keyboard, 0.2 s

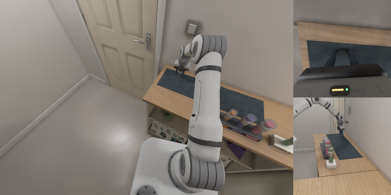R 271 687 709, 4 99 14, 95 0 -31, 40. Base. Camera 1569, 0 83 56, 100 0 0

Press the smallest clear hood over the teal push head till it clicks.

> x18
